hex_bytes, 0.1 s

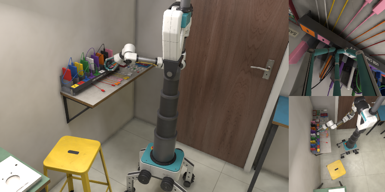R -265 840 1795, -63 67 39, -50 2 -86, 5, tips 0 -12 198, 1 6 196, -7 5 198. Base. Camera 1737, 2 52 85, 100 -4 0

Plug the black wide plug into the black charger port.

800800800800800800F6B8007EC7FC8008008007EC8057F9800800800
